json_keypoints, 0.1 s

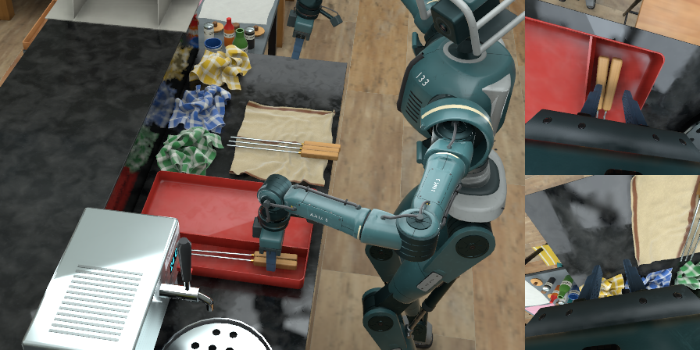R 448 -224 155, 18 0 -98, 0 100 0, 39. L 423 449 34, 1 -1 -100, 2 100 -1, 37. Base. Camera 290 1627 1359, 10 -74 -67, -99 -14 1
{"right": {"points": [426.0, -224.4, 272.6, 447.5, -253.9, 154.6, 447.7, -195.0, 154.6]}, "left": {"points": [421.8, 450.6, 153.6, 423.3, 477.7, 33.2, 422.3, 420.3, 34.0]}, "base": [0.0, 0.0, 0.000]}

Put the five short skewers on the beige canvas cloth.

{"right": {"points": [426.8, -223.4, 272.6, 448.3, -253.0, 154.6, 448.5, -194.1, 154.5]}, "left": {"points": [421.7, 456.8, 146.6, 422.8, 485.2, 26.6, 422.1, 428.5, 26.6]}}
